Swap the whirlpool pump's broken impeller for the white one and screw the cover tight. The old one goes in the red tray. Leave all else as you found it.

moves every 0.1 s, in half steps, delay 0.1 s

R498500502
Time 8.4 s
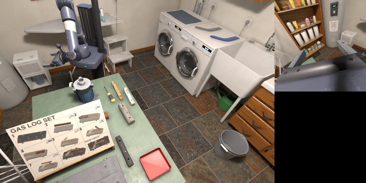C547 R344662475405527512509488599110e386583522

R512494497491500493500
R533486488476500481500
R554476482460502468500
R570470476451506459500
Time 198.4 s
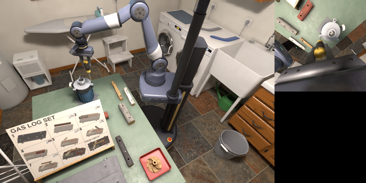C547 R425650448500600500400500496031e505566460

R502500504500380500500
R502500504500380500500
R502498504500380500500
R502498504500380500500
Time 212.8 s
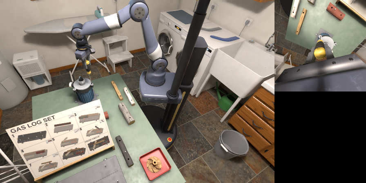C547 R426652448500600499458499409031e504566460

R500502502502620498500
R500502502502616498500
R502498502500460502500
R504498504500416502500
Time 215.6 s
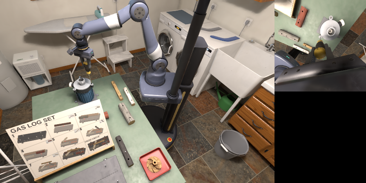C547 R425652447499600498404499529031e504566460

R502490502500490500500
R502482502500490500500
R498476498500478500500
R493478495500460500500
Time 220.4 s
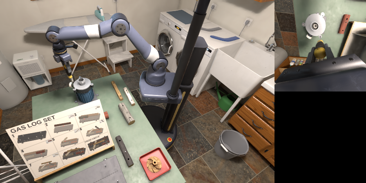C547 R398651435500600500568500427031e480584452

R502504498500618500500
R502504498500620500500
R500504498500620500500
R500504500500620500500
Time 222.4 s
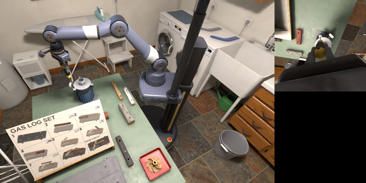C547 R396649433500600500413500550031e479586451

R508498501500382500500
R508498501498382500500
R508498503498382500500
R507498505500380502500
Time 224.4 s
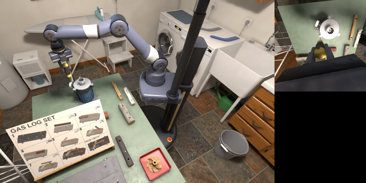C547 R396649435500600500571500571031e479585452

R502514502500484500500
R504512504500544500500
R507504505500592500500
R506502503500616500500
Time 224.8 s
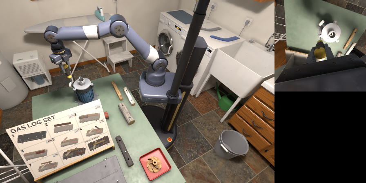C547 R396651435500600500559500581031e479585452

R506502503500620498500
R506502501500618498500
R506502501500620500500
R506502499500620500500
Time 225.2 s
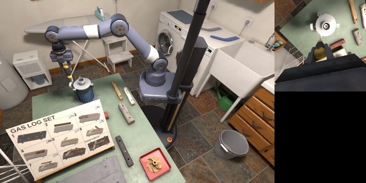C547 R397651436500600500600500507031e479585453

R506502499500620500500
R506502499500620500500
R504502500500620500500
R502502498500618500500
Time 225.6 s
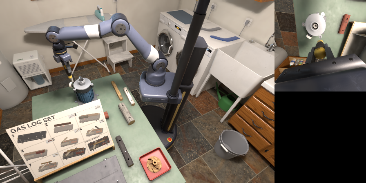C547 R398651435500600500568500427031e480584452

R502502498500620500500
R502502498500620500500
R500502498500620500500
R500502498500620500500
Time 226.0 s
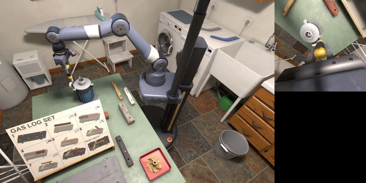C547 R398651434500600500487500401031e480584452

R498502500500622500500
R498502500500622500500
R498502500500622500500
R498502502500620500500
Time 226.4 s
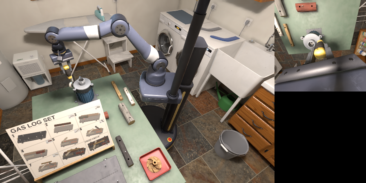C547 R398651433500600500415500447031e480585452

R496502504500622498500
R496502504500620498500
R498502504500612500500
R500502504500570500500
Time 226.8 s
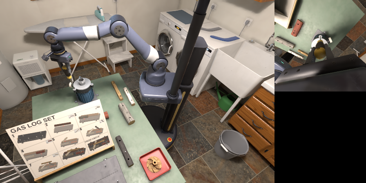C547 R396651433500600500406500533031e479586451

R502502504500528500500
hold
R502502502
hold
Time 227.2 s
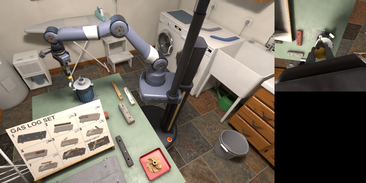C547 R396652434500600500421500561031e479586452

R502492502500504500500
R502484502500500500500
R504484502500456500500
R506492501500408500500
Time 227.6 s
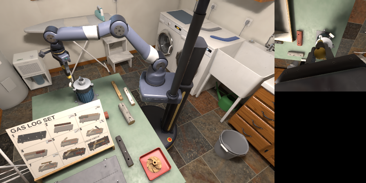C547 R396650433500600500421500561031e479586452

R506496501500384500500
R508498501500380502500
R508498501500382502500
R508496503500380500500
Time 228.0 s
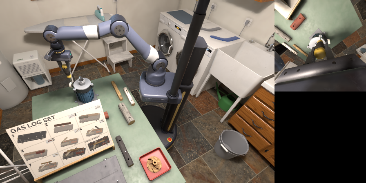C547 R397650433500600500401500489031e479585451

R504496504500382500500
R505498506500382500500
R505498506500380500500
R505498506500382500500
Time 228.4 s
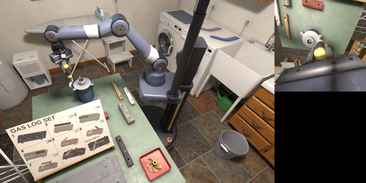C547 R398649434500600500448500415031e480584452

R505498506500380500500
R503498508500382502500
R501498508498382502500
R501498506500382500500
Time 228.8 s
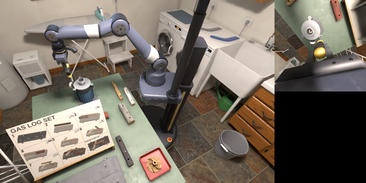C547 R398650435500600500533500406031e481584452

R500498504500380500500
R498498502500378500500
R498498504500382502500
R498498504500380502500
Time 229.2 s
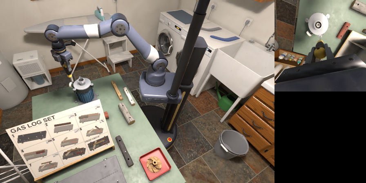C547 R398650435500600500594500466031e480584452

R498496502500382502500
R498496500500378500500
R498496498500380500500
R500500498500388502500
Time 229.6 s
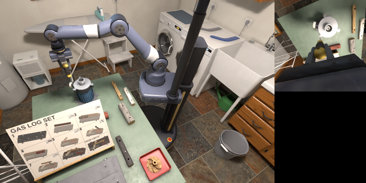C547 R397649436500600500585500553031e479585452

R502508500500430502500
R502514502500484500500
R502512502498544500500
R505506506500592500500
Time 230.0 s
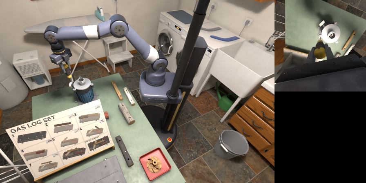C547 R396651435500600500548500588031e479586452

R507502505500616500500
R506502503500620500500
R506502501500620500500
R506502501500620500500
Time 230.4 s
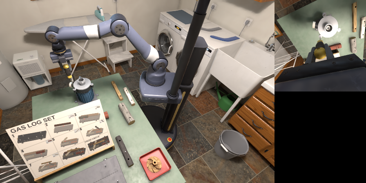C547 R397652436500600500595500530031e479585453

R506502501500618500500
R504502500500620500500
R504502500500622500500
R504502498500620500500
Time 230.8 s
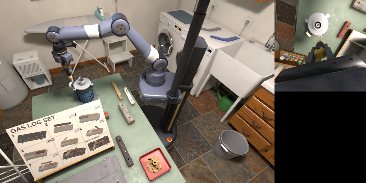C547 R398652435500600500583500444031e480584452

R504502498500618500500
R502502498500620500500
R500502498500622500500
R500502498500618500500
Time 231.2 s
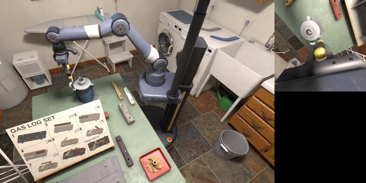C547 R398652434500600500509500400031e480584452

R500502498500620500500
R498502500500620500500
R498502500500620500500
R498502502500618500500
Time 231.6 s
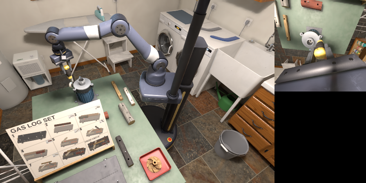C547 R398652433500600500428500430031e480584452

R498502502500620500500
R496502504500622500500
R496502504500620498500
R498502504500612498500
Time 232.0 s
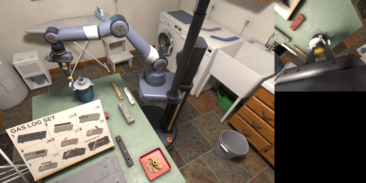C547 R397652433500600500401500512031e479585451

R500502504500570500500
R502502504500528500500
hold
hold
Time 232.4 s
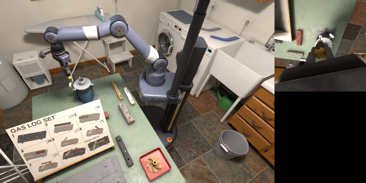C547 R396652434500600500420500560031e478586452

R502492502502504500500
R502484502502500500500
R504484502500456500500
R506492501500408500500
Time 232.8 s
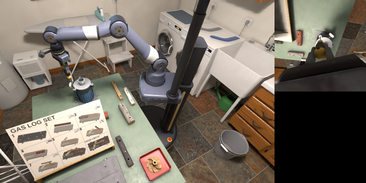C547 R396650433500600500421500561031e478586451

R508496501500384500500
R508498499498382500500
R508498501498382500500
R506498503500382502500
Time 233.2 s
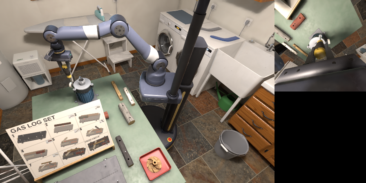C547 R397650433500600500401500487031e479585451

R507496505500380502500
R507496505500380500500
R505498506500380500500
R505498506500382500500
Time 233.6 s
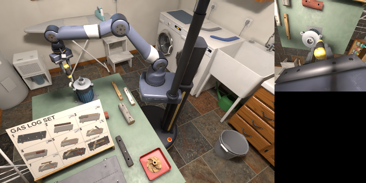C547 R398650434500600500448500415031e480584452

R505498507500382500500
R503498508500382500500
R501498506500382502500
R500498504500380502500
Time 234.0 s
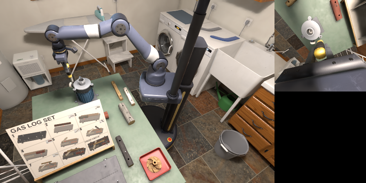C547 R398650435500600500533500406031e480584452

R500498504500382500500
R498498504500382500500
R496498504500382500500
R498496502500380502500
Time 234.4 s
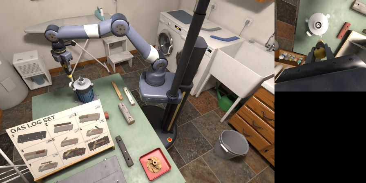C547 R398650435500600500594500466031e480584452

R498496502498378502500
R498496500500378502500
R498498500500382500500
R500500498500390500500
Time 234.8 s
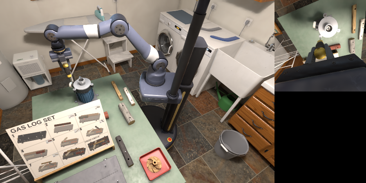C547 R397650436500600500585500553031e479585452

R502508500500430500500
R502516502500484500500
R504512504500544500500
R507504505500592500500
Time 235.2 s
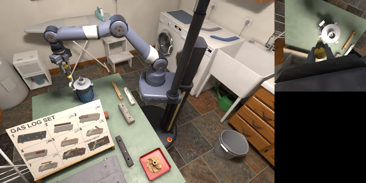C547 R396652435500600500548500588031e478586452

R506502503500616500500
R506502503500620500500
R506502501500620500500
R506502501500618500500
